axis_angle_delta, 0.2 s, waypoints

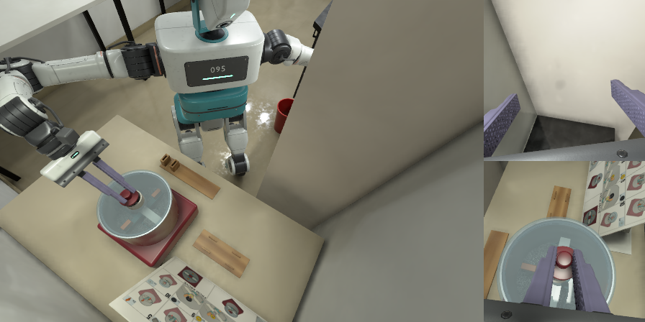R 469 -320 1052, 43 44 -79, 72 -70 0, 22. L 393 392 1137, 72 -46 -52, -50 -86 6, 128. Base. Camera 743 -131 1627, -45 20 -87, 27 96 8

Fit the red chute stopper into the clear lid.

right position: -0.2 0.1 -0.8; rotation: 0.07 0.80 0.60 0.2; gripper: 0.0
left position: 0.0 0.0 0.0
base: 0.0 0.0 0.0
